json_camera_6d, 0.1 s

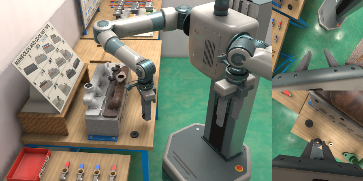R 49 117 1360, 4 80 60, -29 -56 77, 38. L 316 98 981, 4 80 60, 88 -31 35, 58. Base. Camera 970, -4 -80 -60
{"right": {"position": [0.049, 0.117, 1.360], "rotation": [-0.955, 0.205, -0.215, -0.295, -0.563, 0.772], "gripper": 0.038}, "left": {"position": [0.316, 0.098, 0.981], "rotation": [-0.468, -0.515, 0.718, 0.883, -0.311, 0.352], "gripper": 0.058}, "base": [0.000, 0.000, 0.000]}

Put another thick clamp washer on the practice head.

{"right": {"position": [0.037, 0.053, 1.315], "rotation": [-0.978, 0.156, -0.140, -0.205, -0.583, 0.786], "gripper": 0.029}, "left": {"position": [0.316, 0.098, 0.981], "rotation": [-0.468, -0.515, 0.718, 0.883, -0.311, 0.352], "gripper": 0.058}, "base": [0.000, 0.000, 0.000]}
